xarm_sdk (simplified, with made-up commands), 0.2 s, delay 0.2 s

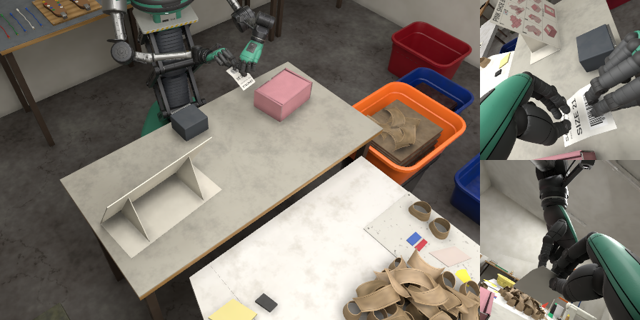R 527 135 199, 87 36 -34, 31 14 94, 0, tips 15 39 125, 23 50 124, 6 49 124, -10 42 56, -22 42 51. L 577 160 207, -6 -3 -100, -58 82 1, 6, tips 15 -36 124, 24 -57 125, 6 -57 125, -10 -40 66, -21 -39 60. Base. Camera 1898 -459 1341, -59 27 -76, 41 91 1
right.set_servo_cartesian([526.8, 135.3, 199.4, 109.8, 0.7, 112.7])
right.set_gripper_position(0)
right.move_thumb(15.4, 39.0, 124.8)
right.move_index(22.8, 49.8, 124.2)
right.move_middle(6.2, 49.2, 123.8)
right.move_ring(-10.0, 42.4, 55.8)
right.move_little(-22.0, 41.6, 50.6)
left.set_servo_cartesian([577.1, 159.7, 206.7, 179.3, -3.7, -144.8])
left.set_gripper_position(55)
left.move_thumb(15.0, -36.0, 124.4)
left.move_index(23.5, -57.3, 125.4)
left.move_middle(6.3, -57.1, 124.9)
left.move_ring(-9.9, -40.0, 66.1)
left.move_little(-21.3, -39.2, 59.6)
base.move(0.0, 0.0, 0.0)

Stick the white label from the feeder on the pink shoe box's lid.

right.set_servo_cartesian([527.6, 137.3, 198.6, 109.9, 0.8, 112.7])
right.move_thumb(16.3, 56.2, 118.5)
right.move_index(20.8, 42.8, 121.2)
right.move_middle(5.3, 42.6, 120.2)
right.move_ring(-10.1, 42.6, 55.7)
right.move_little(-21.7, 41.5, 50.5)
left.set_servo_cartesian([578.2, 161.8, 205.8, 179.4, -3.9, -144.8])
left.set_gripper_position(51)
left.move_thumb(14.9, -35.9, 124.1)
left.move_index(23.6, -57.2, 125.4)
left.move_middle(6.3, -57.2, 124.9)
left.move_ring(-9.5, -40.1, 66.0)
left.move_little(-20.5, -39.2, 59.1)
base.move(27.3, 68.5, 0.0)
